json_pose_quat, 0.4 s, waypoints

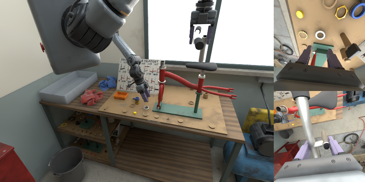R 515 -240 539, 0 0 -100, 64 -77 0, 61. L 424 62 109, 23 -28 -93, 77 64 0, 54. Base. Camera -79 -694 698, 42 75 -50, 85 -52 -6
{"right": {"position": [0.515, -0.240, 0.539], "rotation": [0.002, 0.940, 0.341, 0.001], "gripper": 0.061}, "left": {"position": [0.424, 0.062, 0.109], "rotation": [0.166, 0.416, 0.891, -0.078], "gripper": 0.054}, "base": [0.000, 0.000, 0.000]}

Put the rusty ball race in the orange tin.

{"right": {"position": [0.515, -0.240, 0.541], "gripper": 0.051}, "left": {"position": [0.433, 0.063, 0.186], "rotation": [0.323, 0.395, 0.847, -0.149]}}
